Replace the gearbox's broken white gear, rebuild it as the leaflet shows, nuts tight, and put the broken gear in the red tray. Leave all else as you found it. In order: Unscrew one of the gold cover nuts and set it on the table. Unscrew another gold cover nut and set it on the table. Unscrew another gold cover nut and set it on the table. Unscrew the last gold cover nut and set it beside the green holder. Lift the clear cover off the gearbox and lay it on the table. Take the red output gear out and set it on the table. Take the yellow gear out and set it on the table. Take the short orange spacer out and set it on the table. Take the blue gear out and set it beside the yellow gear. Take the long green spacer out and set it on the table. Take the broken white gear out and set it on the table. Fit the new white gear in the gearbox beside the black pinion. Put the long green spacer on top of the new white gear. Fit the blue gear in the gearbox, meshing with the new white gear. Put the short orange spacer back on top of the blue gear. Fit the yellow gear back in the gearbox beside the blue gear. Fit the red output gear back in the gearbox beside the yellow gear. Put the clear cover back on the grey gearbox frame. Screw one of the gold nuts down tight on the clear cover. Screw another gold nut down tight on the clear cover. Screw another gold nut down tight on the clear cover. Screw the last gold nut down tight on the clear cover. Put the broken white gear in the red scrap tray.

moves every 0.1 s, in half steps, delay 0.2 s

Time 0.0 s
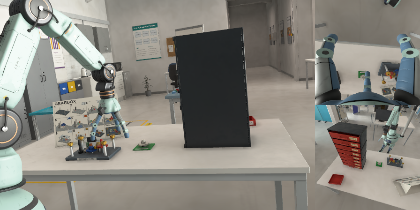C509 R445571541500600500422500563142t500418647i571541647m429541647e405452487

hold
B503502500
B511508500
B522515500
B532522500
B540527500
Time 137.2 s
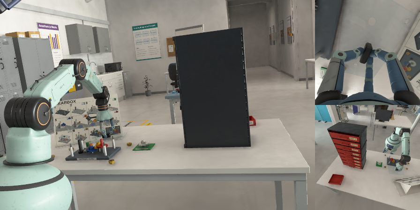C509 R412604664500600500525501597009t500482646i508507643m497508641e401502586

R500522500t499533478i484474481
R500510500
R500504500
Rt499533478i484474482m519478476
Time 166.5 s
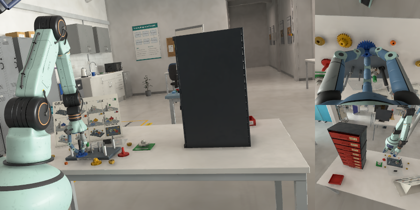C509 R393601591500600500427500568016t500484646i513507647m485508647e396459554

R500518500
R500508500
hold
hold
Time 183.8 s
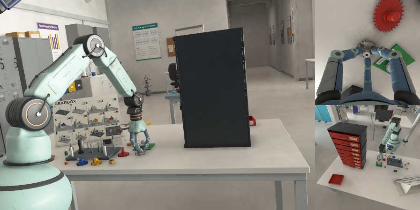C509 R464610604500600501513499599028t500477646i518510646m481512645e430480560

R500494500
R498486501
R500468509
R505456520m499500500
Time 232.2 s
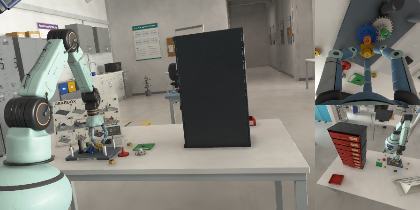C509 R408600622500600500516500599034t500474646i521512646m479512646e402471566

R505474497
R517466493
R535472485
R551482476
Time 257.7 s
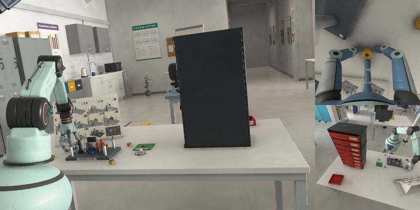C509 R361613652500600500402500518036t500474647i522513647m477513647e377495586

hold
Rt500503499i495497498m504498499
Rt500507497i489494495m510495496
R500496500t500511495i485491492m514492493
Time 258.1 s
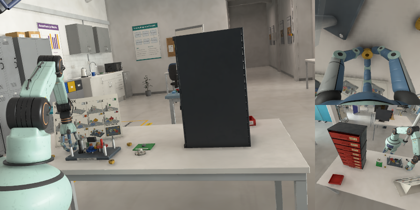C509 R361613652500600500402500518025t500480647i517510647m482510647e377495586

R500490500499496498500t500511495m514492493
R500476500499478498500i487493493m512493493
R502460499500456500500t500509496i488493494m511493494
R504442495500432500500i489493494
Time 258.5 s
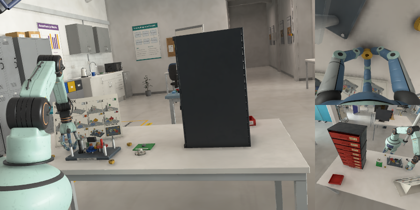C509 R361610652501600500401501510021t500481646i516509646m484509646e377494585

R509430492498416501500i488493494
R520432486498412501500t500510496m512493494
R533440481498412501500
R544458472500412500500
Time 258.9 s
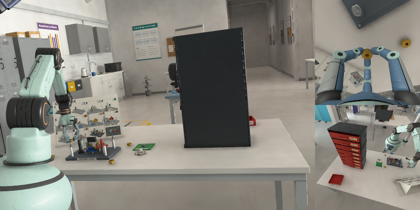C509 R363596650500600500412500453021t500481646i515509646m483509646e379484580

R553476468500416500500
R553490468497422499500
R549498470497430499500t500509496i489493494m511493494
R537500476500446500500
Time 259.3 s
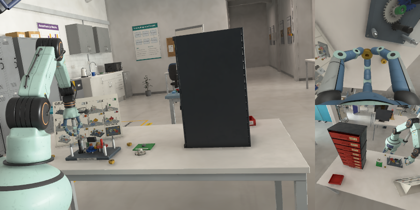C509 R373590644500600501451500413021t500481646i515509646m484509646e384477575

R525500483500462500500
R515498489499478498500
R507500496499492498500
hold
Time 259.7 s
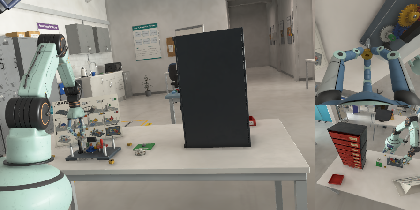C509 R380590640500600500486500401021t500481646i516509646m483509646e388474572

hold
R500498500500500500500
hold
R500500500
R502506499
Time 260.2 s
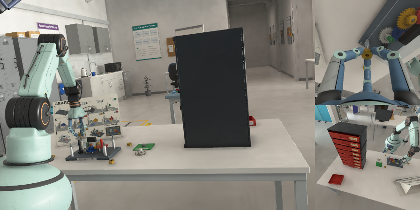C509 R381590640501600500488500401021t500481646i516509646m483509646e388473571

R502510499501500502500
R502510499
R502510499
R500512500
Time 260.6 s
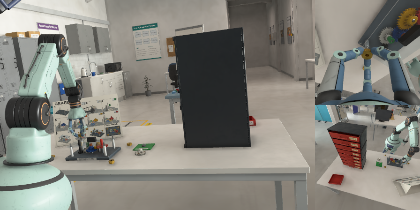C509 R381591639500600500488500401021t500481646i516509646m483509646e388474572

R500512500
R500508500
hold
hold
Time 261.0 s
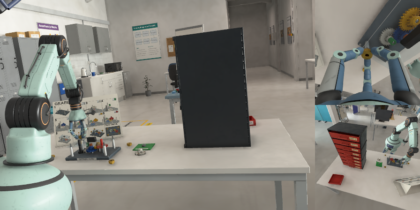C509 R381593639500600500488500401021t500481646i516509646m483509646e389475573

Rt500511495i488492494m511492494
R500502500500508500500
R500502500500548500500
R500502500500592500500
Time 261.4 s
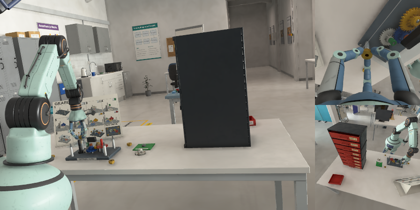C509 R381594639500600500487500401021t500481646i516508646m483509646e389475573

R500502500500612500500
R500500500500618500500
R500500500500616500500
R500502500500616500500
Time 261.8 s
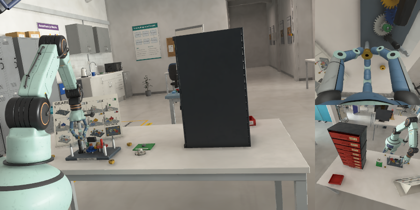C509 R381594639500600501427500431021t500481646i516508646m483509646e388475573

R501500502500618500500
R501500502500618500500m512491493
R502500499500616500500
R502500499500616500500
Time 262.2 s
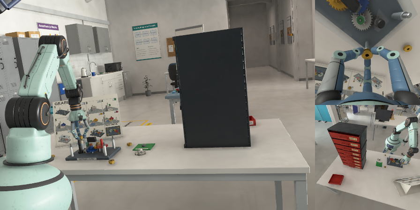C509 R381594640500600500401500514021t500481646i516509647m484510646e388475573

R503500501500616500500
R502500499500616500500i487492493m511490494
R502500499500616500500
R502500499500618500500
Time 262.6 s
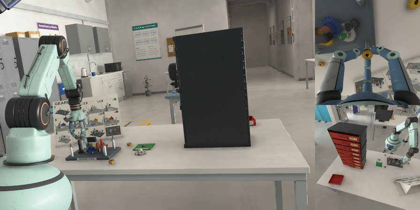C509 R381594640500600500448500586021t500482646i516509647m484510646e388475573

R502500499500616500500
R502500499500616500500t500509496i487493493m510490494
R502500499500616500500
R501500497500618500500
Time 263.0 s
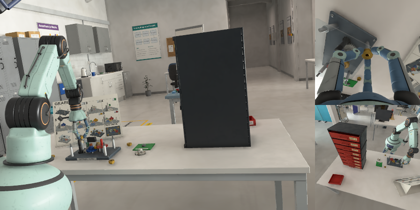C509 R381594640500600500534500594021t500482646i516509647m484510646e388475573

R501500497500618500500
R501500497500618500500
R499500498500616500500
R499500498500616500500
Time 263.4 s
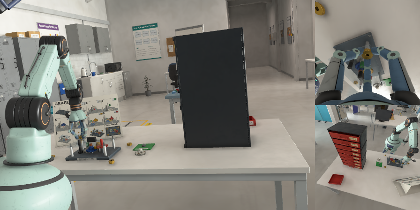C509 R381594640500600500595500532021t500481646i516509646m484509646e388476573

R499500498500618500500
R499500498500618500500t500510495i486492493m511489493
R497500499500616500500
R497500499500608500500
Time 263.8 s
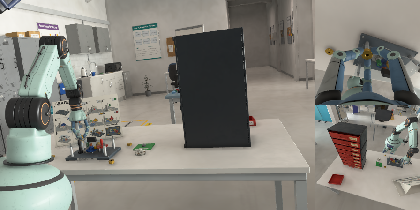C509 R381594640500600500584500446021t500481646i516509646m484509646e389476573

R497500499500566500500t500512495i485491492m513489492
R498498501500524500500t500513494i483491490m514488491
Rt500514494i483490490
hold
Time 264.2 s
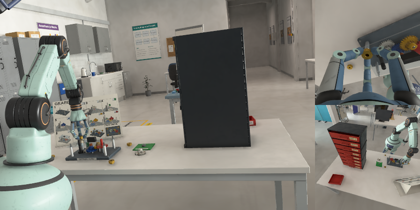C509 R381594640500600500537500407021t500481646i516509646m484509646e389475573

Rt500510496i487493494m511491494
Rt500503498i496497498m504497498
Rt500499500i501500500m499500500
R498500501t500497500i503501500m497501500
Rt500495500i504502500m496502500
Rt500493500i506504499m494503500
Rt500495500m496503500
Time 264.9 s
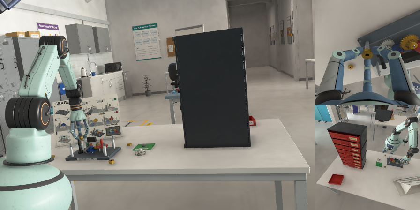C509 R381594640500600500536500407025t500479646i518510647m482510646e389475573

Ri503502500
R500500500500492500500
R500500500500450500500
R500500500500406500500
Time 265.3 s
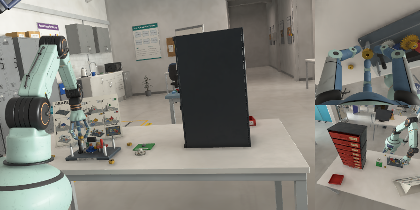C509 R381594640500600500537500407038t500473646i523513646m477513646e388476573

R500500500500388500500
R500500500500384500500
R500500500500384500500
R500500500500384500500
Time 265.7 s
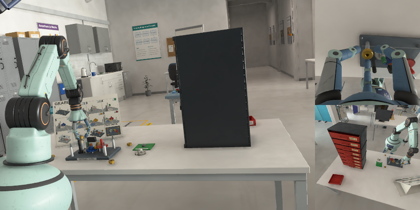C509 R381594640500600500588500452038t500473646i523513646m477513646e388476573

R500500500500384500500
R500500500500382500500
R500500500498384501500
R500500500498384501500
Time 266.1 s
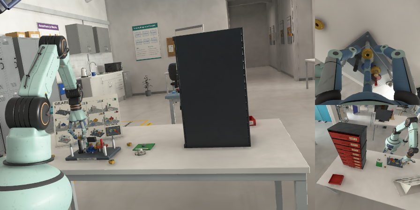C509 R381594640500600500596500528038t500473646i523513646m477513646e388475573

R500500500500384500500
R500500500500384500500
R500500500500382500500
R500500500500382500500
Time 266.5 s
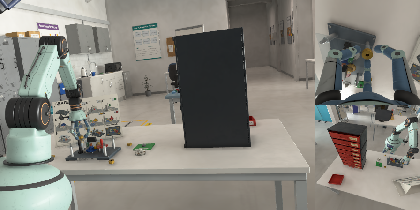C509 R381594640500600500528500596038t500473646i523513646m477513646e388476573

R500500500500386500500
R500500500500384500500
R500500500500382500500
R500500500500384500500
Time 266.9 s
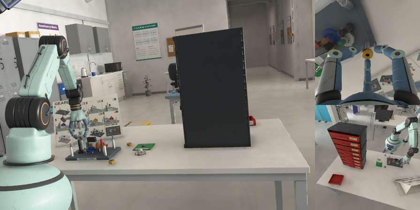C509 R381594640500600500443500582038t500473646i523513646m477513646e388475573

R500500500500384500500
R500500500500384500500
R500500500500384500500
R500500500500384500500
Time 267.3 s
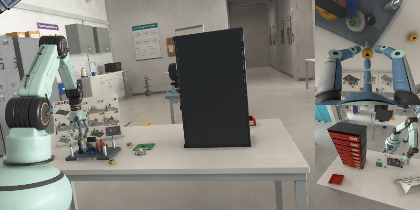C509 R381594640499600500400499507038t500473646i523513646m477513646e388475573

R500500500500384500500
R500500500500384500500
R500500500500382500500
R500500500500392500500
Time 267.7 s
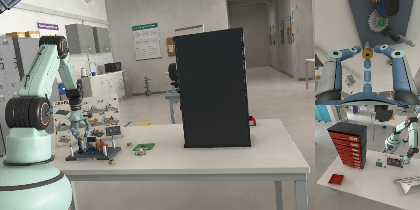C509 R381594640499600500432500427038t500473646i523513646m477513646e389476573

R500500500500432500500
hold
hold
hold
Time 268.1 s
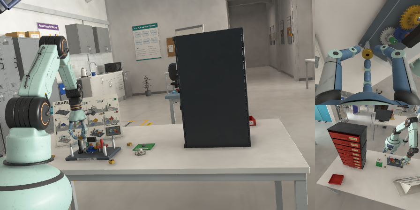C509 R381594640500600500488500401038t500473646i523513646m477513646e388476573

Rt500504500i496498500m503498500
hold
Rt500504500i496498500m503498500
Rt500504500i496498500m504498500
Rt500504500i496498500
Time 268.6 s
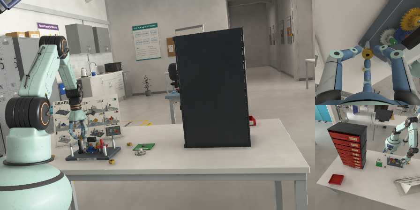C509 R381594640500600500489500401033t500476646i521512646m479512646e388476573

Rt500501500i499500500m501499500
Rt500503499i495497498m504498498
Rt500507497i490494495m510494496
Rt500506498i492495496m507496497
Rt500507497i491495495m508495496
R500500500500526500500t500508497i489494495m510495495
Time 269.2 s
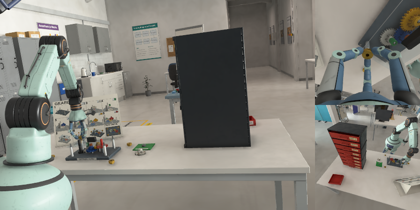C509 R381594640500600500489500401022t500480646i516509646m483509646e388476573

R500500500500574500500t500509496i489494494m511494494
R500500500500606500500i488494494
R499500498500616500500t500509496i487494494m511492494
R499500498500616500500t500510495i485493492m512491493
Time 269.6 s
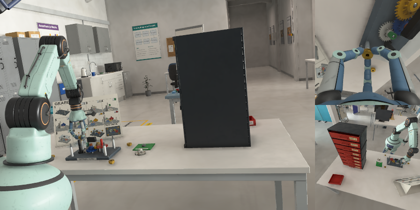C509 R381594640499600500454500411022t500481646i516509646m484510645e389476573

R500500500500614500500t500512494i483492491m514490492
R500500500500618500500t500513494m515490492
R498500501500616500500m515490491
R498498501500616500500i483493491
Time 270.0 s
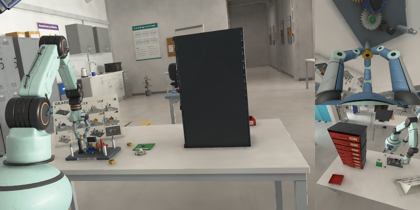C509 R381594640499600500402499480021t500481645i516508645m484509645e389475573

R500498500500616500500
R500500500500616500500
R500500500498616501500
R500498500498616501500
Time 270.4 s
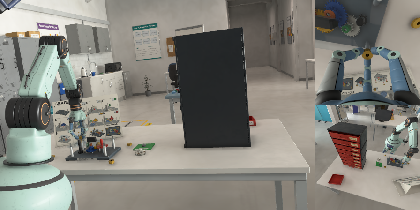C509 R381594640500600501423499564021t500481645i516508645m484509645e388475573

R500498500500618500500
R500500500500618500500
R500500500500616500500
R500498500500616500500
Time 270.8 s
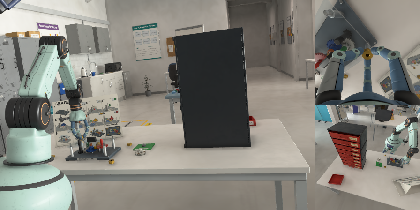C509 R381594640500600500502500600021t500481645i516508645m484509645e388476573

R500498500500616500500
R500500500500616500500
R500500500500616500500
R500498500500616500500i482494491m514489491
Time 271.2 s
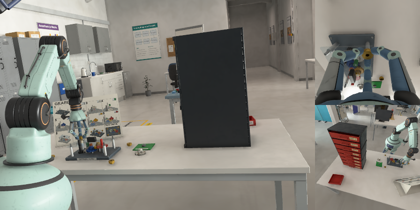C509 R381594640499600500579500562021t500481645i516508645m484509645e388476573

R500498500500616500500
R500500500499618498500
R500500500499618498500
R499498498500616500500
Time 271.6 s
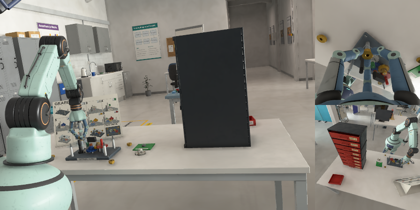C509 R381594640500600500594500467021t500481645i515509645m484509645e388476573

R499498498500616500500
R499500498500590500500
R499500498500542500500
hold
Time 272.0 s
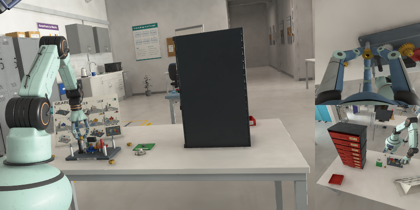C509 R381594640499600500547500412021t500482645i515509645m483509645e389476573

R499498498500502500500
hold
hold
Rt500506497i491496496m508495496
